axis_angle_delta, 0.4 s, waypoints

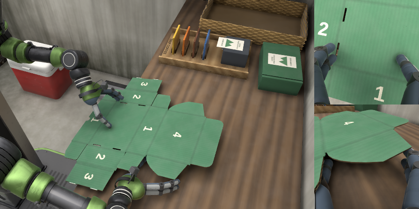R 656 -1 847, 49 82 -28, 87 -47 15, 126, tips 0 -75 145, 12 74 146, -12 74 147. L 406 187 849, 62 14 -78, 13 -99 -8, 114, tips 0 66 145, 12 -65 147, -12 -65 146. Base. Camera 809 -442 1687, -23 63 -74, 94 33 0

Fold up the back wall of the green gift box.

right position: 0.0 0.0 -0.1; rotation: -0.40 -0.72 0.57 0.2; index: 0.0 0.0 0.0; middle: 0.0 0.0 0.0
left position: 2.9 -0.3 0.2; rotation: 0.21 -0.97 0.16 17.0; gripper: 11.5; thumb: 0.0 0.0 0.0; middle: 0.0 0.0 0.0
base: 0.0 0.0 0.0
